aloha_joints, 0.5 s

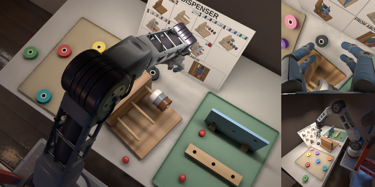R joints 7 31 98 16 48 42, 891 -18 129, 8 19 -98, 52 -84 -12, 66, tips 19 -41 147, 18 41 146, -18 41 146, -18 -41 146. Torso joints 342. Base. Camera 414 -245 1124, 30 22 -93, 57 -82 -1
[0.117, 0.546, 1.718, 0.276, 0.834, 0.730, 0.52, 0.019, -0.041, 0.147, 0.018, 0.041, 0.146, -0.018, 0.041, 0.146, -0.018, -0.041, 0.146, 0.342, 0.000, 0.000, 0.000]

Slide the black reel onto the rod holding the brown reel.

[-0.048, 0.691, 1.600, -0.026, 0.978, 1.288, 0.52, 0.019, -0.041, 0.147, 0.018, 0.040, 0.146, -0.018, 0.041, 0.146, -0.018, -0.042, 0.146, 0.342, 0.000, 0.000, 0.000]
